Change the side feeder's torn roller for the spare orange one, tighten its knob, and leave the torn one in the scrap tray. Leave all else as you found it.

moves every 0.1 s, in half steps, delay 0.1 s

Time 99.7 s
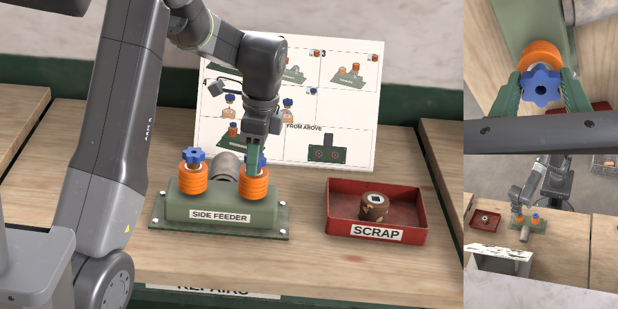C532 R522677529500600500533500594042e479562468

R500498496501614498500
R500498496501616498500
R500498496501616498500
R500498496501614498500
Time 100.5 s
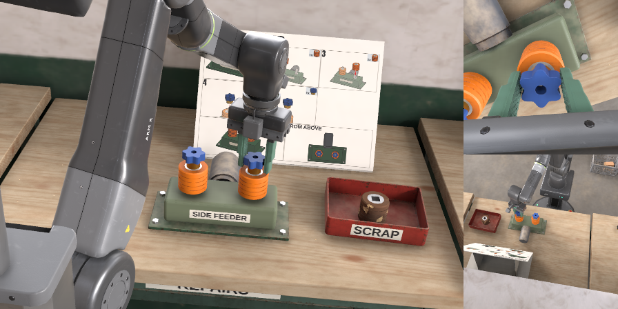C532 R522677529499600500588501452042e479562468

R498498495498614499500
R498498495498616499500
R498498495498608499500
R497498497498566499500
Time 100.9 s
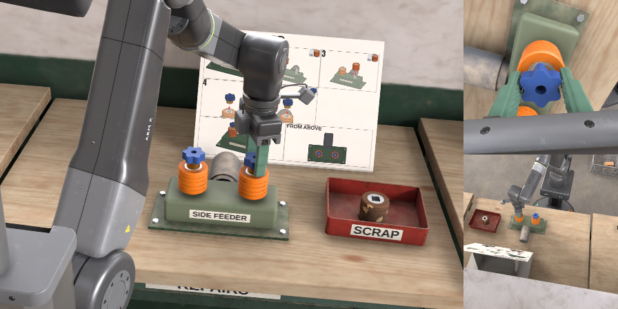C532 R523677529500600501521501402042e479562468

R497498497498524499500
hold
hold
R497498497498518499504
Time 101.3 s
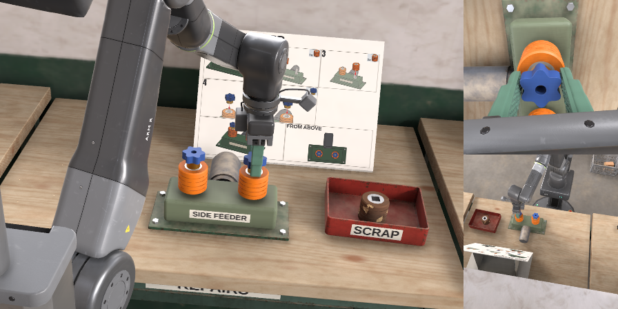C532 R523677529500600501501501400042e479562468

R497498497498540499500
R497498497498548499500
R497498497498550499500
R497498497500550500500
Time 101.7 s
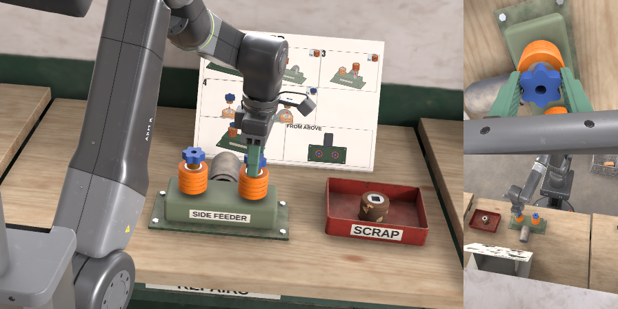C532 R523677529500600501473501404042e479562468

R497498497500550500500
R497498497500550500500
R497498497499548502500
R497498497499532502500
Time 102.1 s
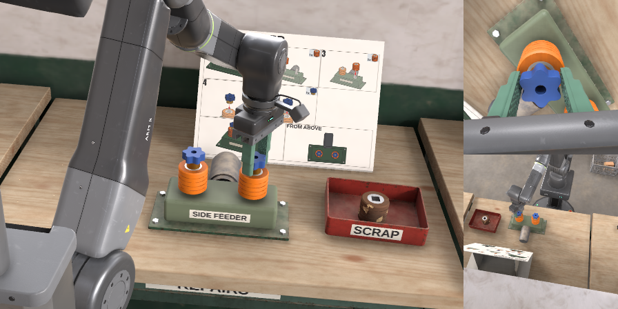C532 R523677529500600500441500419043e479562468

hold
hold
R499498497500502500526
hold
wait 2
